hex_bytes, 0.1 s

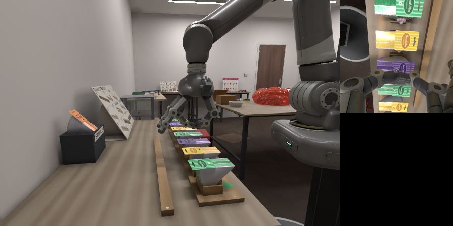R 81 155 546, -2 100 1, -99 -2 -13, 0, tips 0 -13 158, 30 114 165, 0 8 160, -30 113 166. Base. Camera 1071, 0 19 98, 100 1 0

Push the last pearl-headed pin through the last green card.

92D80A800800800800FFF800800800800800800800800800800800800800800800
